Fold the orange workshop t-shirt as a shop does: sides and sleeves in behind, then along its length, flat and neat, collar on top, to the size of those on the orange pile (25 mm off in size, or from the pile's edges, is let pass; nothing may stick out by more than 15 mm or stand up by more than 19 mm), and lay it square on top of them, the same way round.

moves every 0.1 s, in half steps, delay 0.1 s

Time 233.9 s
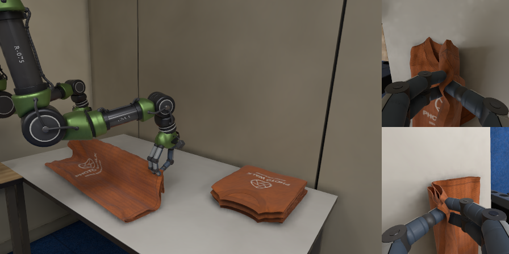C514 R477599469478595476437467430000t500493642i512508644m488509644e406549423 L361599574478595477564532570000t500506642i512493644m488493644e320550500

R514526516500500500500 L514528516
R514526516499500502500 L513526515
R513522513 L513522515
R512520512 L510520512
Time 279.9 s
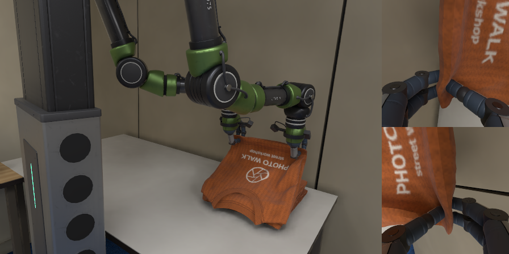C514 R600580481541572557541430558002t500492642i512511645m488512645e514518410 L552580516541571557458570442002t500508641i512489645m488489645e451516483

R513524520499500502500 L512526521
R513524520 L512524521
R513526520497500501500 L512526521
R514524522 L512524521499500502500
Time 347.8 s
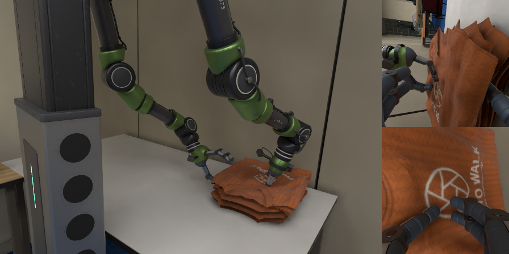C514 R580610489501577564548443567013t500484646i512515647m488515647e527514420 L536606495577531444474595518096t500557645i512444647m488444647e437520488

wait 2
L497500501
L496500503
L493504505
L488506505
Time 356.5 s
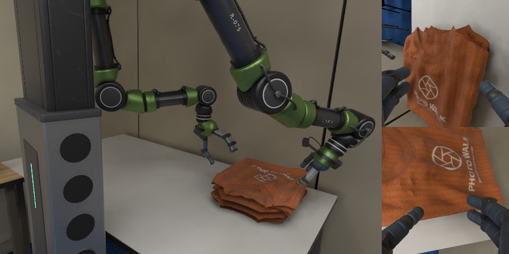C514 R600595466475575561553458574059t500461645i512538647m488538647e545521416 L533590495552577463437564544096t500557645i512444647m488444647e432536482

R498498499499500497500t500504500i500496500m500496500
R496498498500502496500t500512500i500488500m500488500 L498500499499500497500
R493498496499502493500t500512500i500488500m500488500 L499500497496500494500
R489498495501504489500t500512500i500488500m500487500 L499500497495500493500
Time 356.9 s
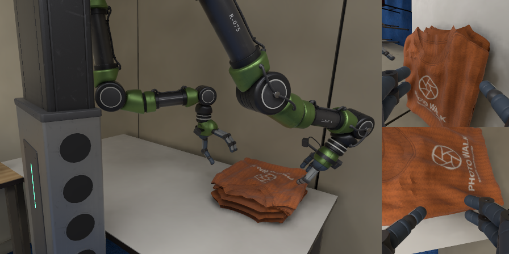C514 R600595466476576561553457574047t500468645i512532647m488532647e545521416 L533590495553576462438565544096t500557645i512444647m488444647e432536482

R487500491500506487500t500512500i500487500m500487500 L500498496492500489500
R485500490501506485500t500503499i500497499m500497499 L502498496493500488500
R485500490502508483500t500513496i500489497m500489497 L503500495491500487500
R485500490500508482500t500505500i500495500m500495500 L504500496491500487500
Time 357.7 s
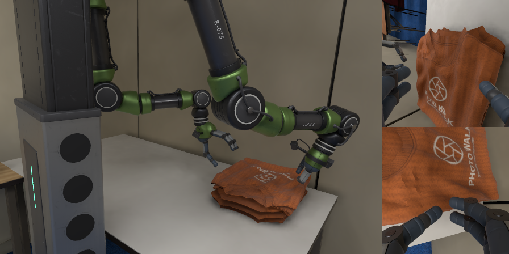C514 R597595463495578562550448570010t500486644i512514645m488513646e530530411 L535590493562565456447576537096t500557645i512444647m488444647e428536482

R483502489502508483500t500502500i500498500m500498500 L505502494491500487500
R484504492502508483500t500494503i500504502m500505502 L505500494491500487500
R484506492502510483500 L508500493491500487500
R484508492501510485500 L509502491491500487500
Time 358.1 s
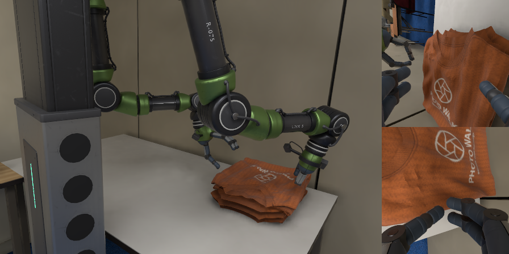C514 R595596462505578563548443567007t500488644i512512646m488512646e521533408 L536590492567557452453582533096t500557645i512444647m488444647e427537481

R484514492500508487500 L512504488492500489500
R486520493499506488500t500499500m500501500 L513508487493500492500
R488526496 L512514488496500494500
R494526499500502496500 L512520490
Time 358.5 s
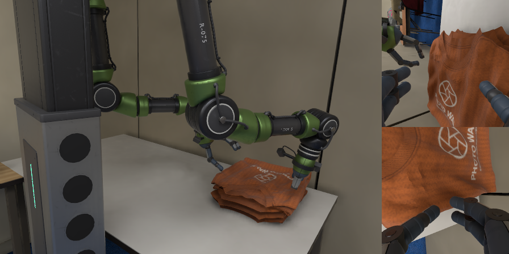C514 R593599461514577562546440565014t500484646i512515647m488515647e514535405 L538591490570551450458586529096t500557645i512444647m488444647e427537481

R495528502 L506528492
R496530500 L504530496
R496530500 L500530496
R496530500 L499528497
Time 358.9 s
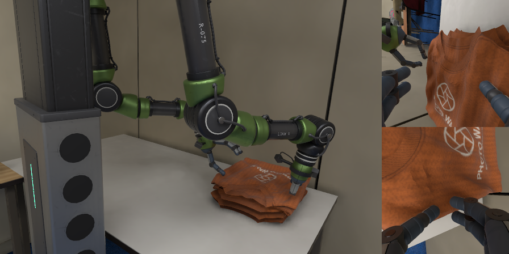C514 R592604461515577562546439565014t500484646i512515647m488515647e513535405 L540596489570550450459587529096t500557645i512444647m488444647e428536482

R497528501 L499524497
R497524501 L498520499
R498518499 L500514500
R498512499 L498510499
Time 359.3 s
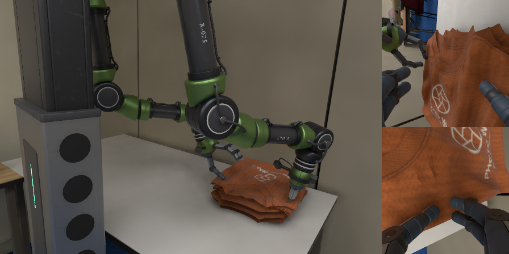C514 R592609461515577562546439565014t500484646i512515647m488515647e514535405 L540600489570550450459587529096t500557645i512444647m488444647e429536482

R496506500 L500506500
R495502502 L501502498t500501500
R491500505 L504500497
R490498506 L505498494
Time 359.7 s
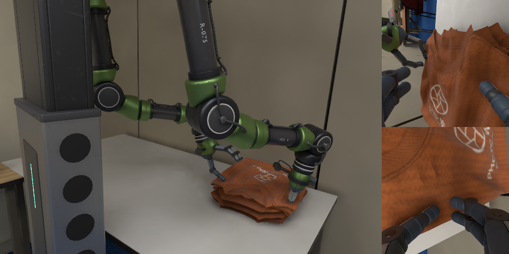C514 R592610461515577562546439565014t500484646i512515647m488515647e514535405 L540601489570550450459587529096t500557645i512444647m488444647e430536482

R488498507 L506498492
R485498508 L508498493
R485500508 L509500491
R485498508 L509500491
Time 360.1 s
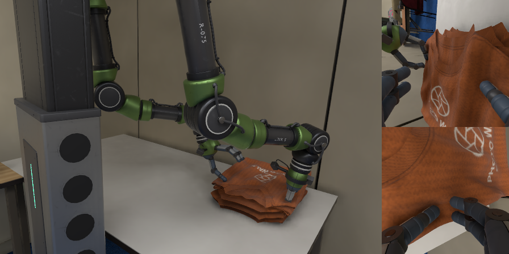C514 R590610463515577562546439565014t500484646i512515647m488515647e513535405 L542601488570550450459587529096t500557645i512444647m488444647e431536482

R485498508 L509500491
R485498508 L508498493
R488498507 L505498494
hold
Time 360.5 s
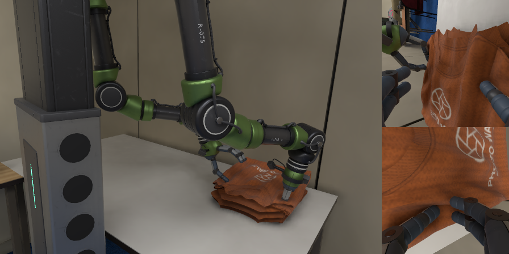C514 R588610464515577562546439565014t500484646i512515647m488515647e511535405 L544601486570550450459586529096t500557645i512444647m488444647e432536483

L501498498
hold
R497500501
Lt500499500
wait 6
R496498500 L499500497
R495500502 L502500496
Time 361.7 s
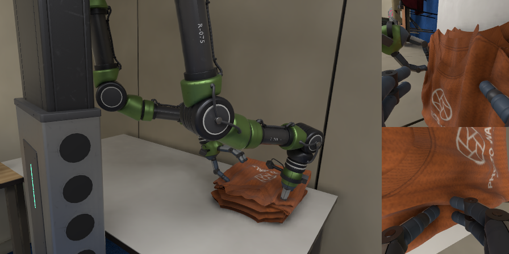C514 R587610465515577562546439565014t500484646i512515647m488515647e511535405 L544601486570550450459587529096t500557645i512444647m488444647e432536483

R492500503 L504502496
R491502505 L505502494t500501500
R491502505 L505502494
R492502503 L503502495
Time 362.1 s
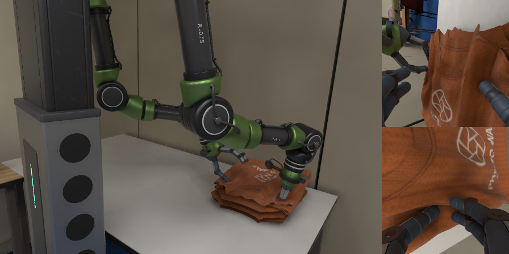C514 R586610465515577562546439565014t500484646i512515647m488515647e511535405 L545601485570550450459587529096t500557645i512444647m488444647e433536483

hold
hold
R497496501 L498496499
R497490501 L498492499
R498480499 L498482499t500499500
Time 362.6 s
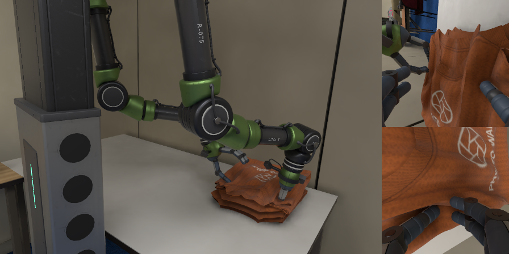C514 R586611466515577562546439565014t500484646i512515647m488515647e510535405 L546602485570550450459586529096t500558645i512444647m488444647e434536483

R498470499 L500474500
R500458500 L499464502
R502450501 L500456504
R507450508501500498500 L504454515
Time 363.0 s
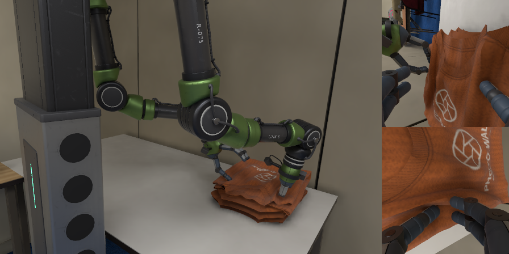C514 R585607466515577562546439565014t500484646i512515647m488515647e509536404 L546598485570550450459586529096t500557645i512444647m488444647e433536483

R514454516502502496500 L508458524
R521464526 L514466536
R526472533502502496500 L518474545
R529480537502502496500 L520480550
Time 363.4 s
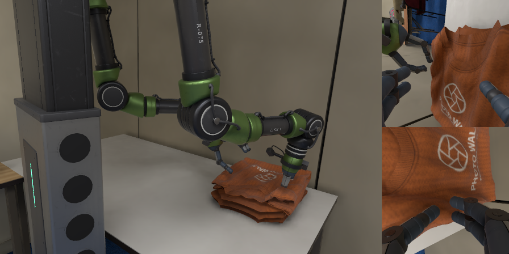C514 R588599468517577562546438564014t500484646i512515647m488515647e510535405 L547591488570550450459587529096t500557645i512444647m488444647e434536483

R531486537503502495500 L522484551
R531488537503502495500 L519488552
R531490537503502495500 L519490552
R531492537 L519494552
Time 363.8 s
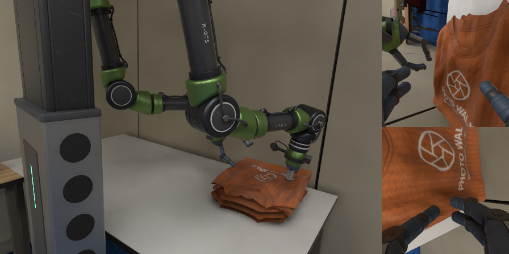C514 R593597474519575563545436563014t500484646i512515647m488515647e515534408 L551588497570550449459587529096t500557645i512444647m488444647e439535487

R531496537504500497500 L521496553
R531500536504500497500 L521500553
R531500536504500497500 L521500553
R531502536504500497500 L521502553
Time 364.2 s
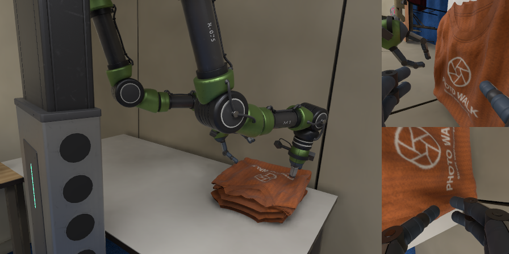C514 R599596480521574564544435562014t500484646i512515647m488515647e521532412 L554588506570550449459587529096t500557645i512444647m488444647e445533491

R531502536 L519504552
R531504533 L521506553
R531508533503500499500 L519508552
R525516530 L517516546
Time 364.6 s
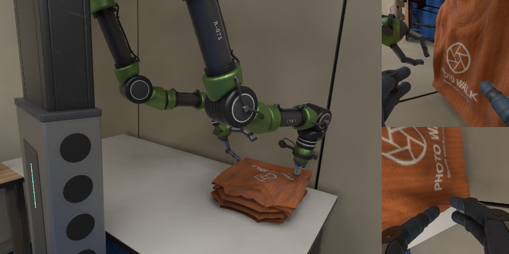C514 R604597486521573565543433561014t500484646i512515647m488515647e527530416 L558589515570550449459587529096t500557645i512444647m488444647e452530496

R520526528 L516524539
R511538519501500498500 L513534524
R505546509 L507540512
R501544503 L500540504
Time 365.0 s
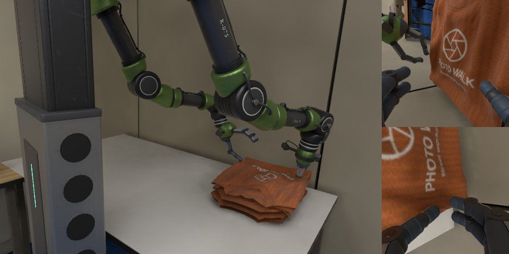C514 R608601491522572566543432560014t500484646i512515647m488515647e533526421 L562593522570550449459587529096t500557645i512444647m488444647e458527501

R498538499 L499532502
R498526499 L498522499
R498518499 L498514499
L498508499
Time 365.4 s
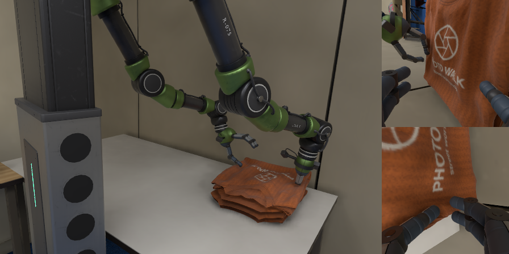C514 R609608492522572566543432560014t500484646i512515647m488515647e535525422 L562599522570550450459587529096t500557645i512444647m488444647e461525503

hold
hold
hold
R498500499 L496500498
R498502499 L498502499
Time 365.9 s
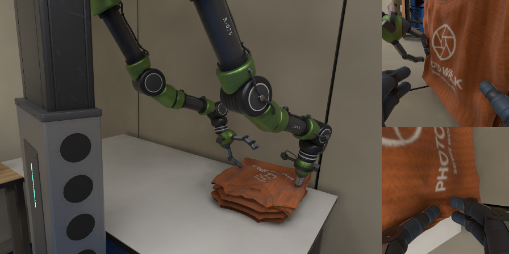C514 R609609492522572566543432560014t500484646i512515647m488515647e536524423 L562600522570550450459587529096t500557645i512444647m488444647e461525503

R498504499 L498504499
L498502499
R497498501 L498498499
R497490501 L498492499
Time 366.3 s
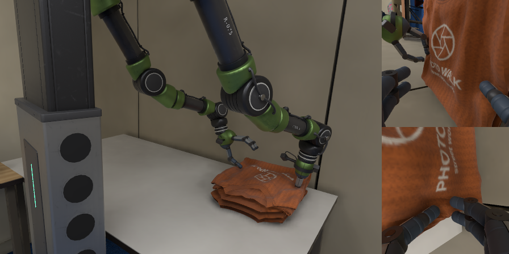C514 R609610492522572566543432560014t500484646i512515647m488515647e537524423 L562601522570550450459587529096t500557645i512444647m488444647e461525503

R496478500 L496480498
R496468498 L496470498
R497458501 L496462498
R497452501 L499456497
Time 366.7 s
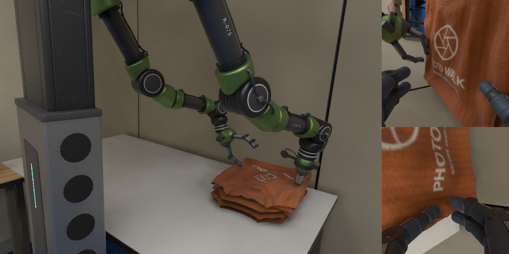C514 R609607492522572566543432560014t500484646i512515647m488515647e535525422 L562598522570550450459586529096t500557645i512444647m488444647e460525503

R500450509501500498500 L501456494
R504452515 L504460488
R509460527504500497500 L507468481
R514468534504502496500 L512474475
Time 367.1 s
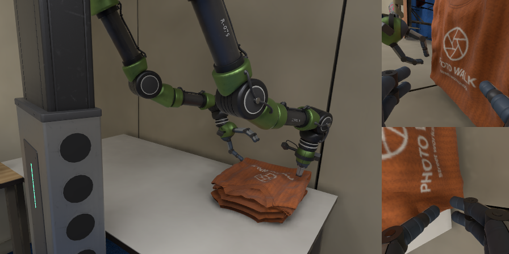C514 R609599494523572566542432560014t500484646i512515647m488515647e533526421 L563591521570550450459586529096t500557645i512444647m488444647e458527501

R516476539507502495500 L516480472
R519482543508502493500 L517484470
R519488543 L516488472
R521492544505502494500 L514492471
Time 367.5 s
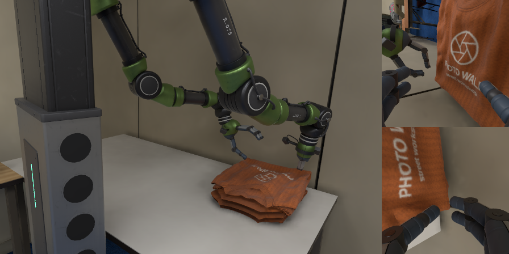C514 R613595500525568568541428557014t500484646i512515647m488515647e535524424 L566588517570550450459586529096t500557645i512444647m488444647e458527499

R520496546505502494500 L514498471
R520500546505502494500 L513500473
R519502543505502494500 L512502475
R518502536 L510502480
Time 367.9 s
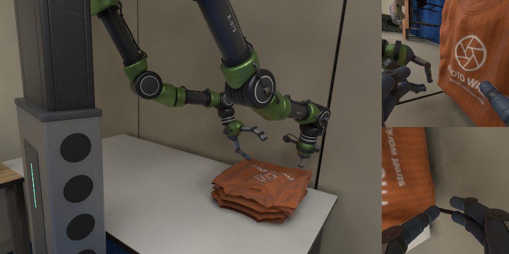C514 R617595508528565570539425554014t500484646i512515647m488515647e540520429 L568588512570550450459586529096t500557645i512444647m488444647e459527498

R512502526502500496500 L505502485
R507500517502500496500 L503502490
L501500494
hold
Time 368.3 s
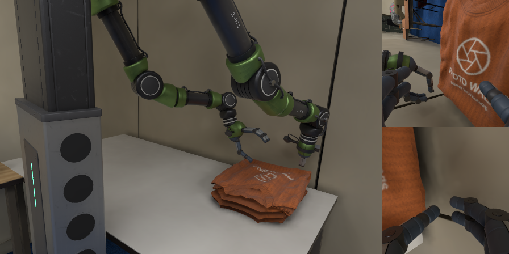C514 R619596513530564571537424553014t500484646i512515647m488515647e544516433 L570588510570550450459587529096t500557645i512444647m488444647e460527497

hold
hold
R497498501 L498500499
R498508499e506502505 L498510499e505508503
R498524499e506520505 L498526499e505524503
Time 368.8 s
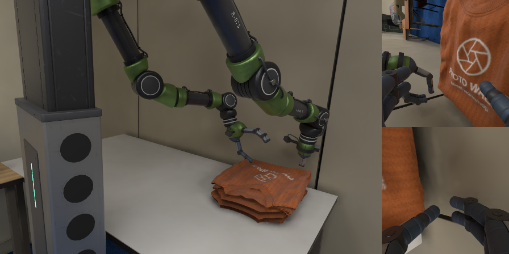C514 R619596513530564571537424553014t500484646i512515647m488515647e544516434 L570588510570550450459587529096t500557645i512444647m488444647e460527497

R496544498e506536505 L496544498e505540503
R498556499e510542507 L496556498e505548503
R498558499e510544507 L498558499e505550503
R496548498e504550504 L497550501e504552502
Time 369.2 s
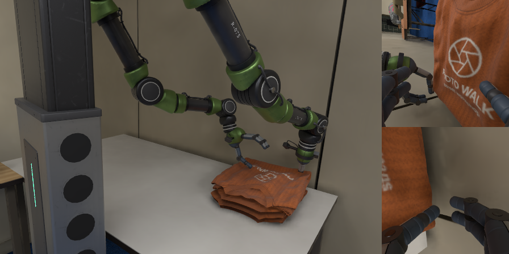C514 R619604513530564571537424553014t500484646i512515647m488515647e545520434 L570596509570550450459587529096t500557645i512444647m488444647e461532497

R496532498e500544500 L497532501e504542502
hold
Lt500501500
hold
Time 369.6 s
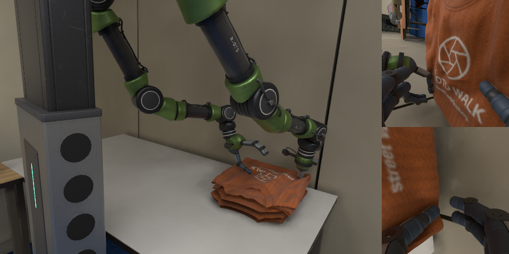C514 R619609513530564571537424553014t500484646i512515647m488515647e544528434 L570601510570550450459587529095t500556645i512444647m488444647e460540497

hold
hold
R498496499 L498498499
R498488499e504486504 L498490499e505488503
R496474498e504472504 L498474499e505474503
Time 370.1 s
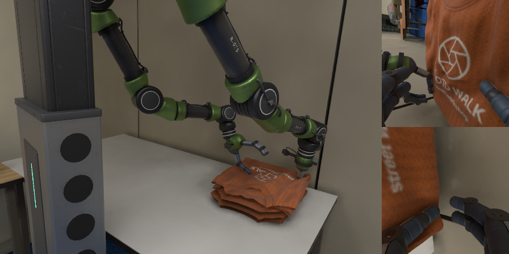C514 R619609513530564571537424553014t500484646i512515647m488515647e544528434 L570601510570550450459587529096t500557645i512444647m488444647e460540497

R496456498e504454504 L498456499t500501500e505456503
R496440498e503446504 L498440499e504446502
R496430498e502444501 L496432498e502444501
R496430498e502442501 L496432498e504444502
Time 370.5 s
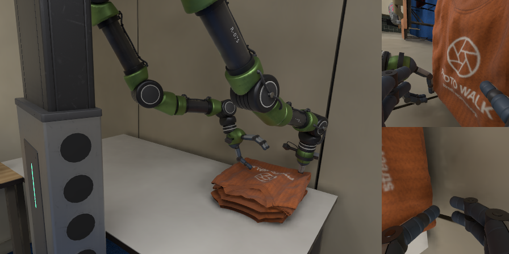C514 R619602513530564571537424553014t500484646i512515647m488515647e544523433 L570594510570550450459587529096t500557645i512444647m488444647e460534497

R496438500e504440504 L498440499e505442503
R497442501e506438505 L498442499e505442503
R497444501e506438505 L498444499e505442503
R498442499e506440505 L498444499e505442503
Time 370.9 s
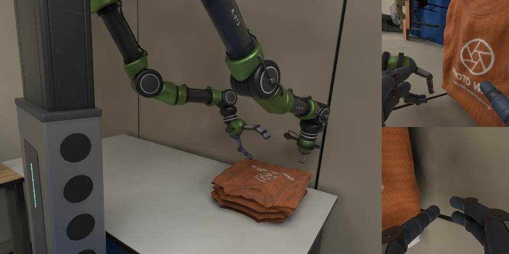C514 R619592513530564571537424553014t500484646i512515647m488515647e543515433 L570584509570550450459587529096t500557645i512444647m488444647e460525497

R496442498e505440503 L498444499e505442503
R496448498e508438506 L498450499e507442504
R496462498e512440508 L497462501e507446504
hold
